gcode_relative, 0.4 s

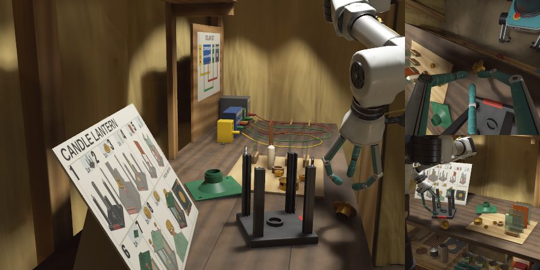R 386 14 107, 4 -54 -84, 26 82 -51, 24, tips 0 -19 199, 16 9 200, -16 9 199. Camera 513 933 402, 21 -95 -22, -98 -21 0

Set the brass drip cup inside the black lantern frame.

G91 G1 X-3.1 Y3.5 Z-20.9 A-3.0 B-2.0 C-2.1 S23.9
